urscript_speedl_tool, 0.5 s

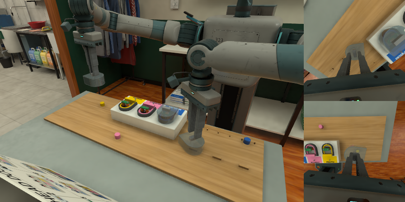R -256 273 729, 0 100 0, -78 0 62, 12. L 132 391 463, 0 100 0, -39 0 92, 25. Camera 1327, -1 50 86, 100 3 0

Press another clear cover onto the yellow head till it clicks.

speedl(in_tool([-0.053, -0.163, -0.076, 0.00, -0.01, 1.59]), a=5) # right
rq_move(255) # right
speedl(in_tool([0.000, 0.000, 0.000, 0.00, 0.00, 0.00]), a=5) # left
rq_move(206) # left
